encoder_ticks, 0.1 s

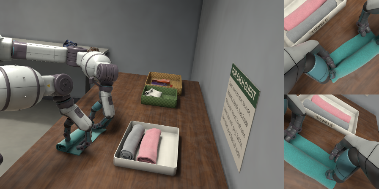R joints 134 49 -102 109 76 -70 70, 739 -152 841, -28 10 -95, 96 -6 -29, 36, tips 21 30 153, 30 86 155, 6 86 155. L joints 119 31 -83 87 90 -86 43, 755 31 837, -59 1 -81, -77 27 57, 4, tips 22 -46 152, 30 -70 153, 6 -70 154. Torso joints 291. Base. Camera 1093 -1069 1402, -10 94 -33, 99 14 9
3574,2602,882,3290,2911,1247,2842,36,21,30,153,30,86,155,6,86,155,3407,2397,1103,3037,3071,1065,2534,4,22,-46,152,30,-70,153,6,-70,154,291,0,0,2048

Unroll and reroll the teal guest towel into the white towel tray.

3591,2605,867,3322,2848,1247,2888,37,22,29,153,29,87,155,6,87,155,3411,2397,1104,3040,3072,1062,2536,0,22,-55,149,30,-66,152,6,-68,153,288,0,0,2048
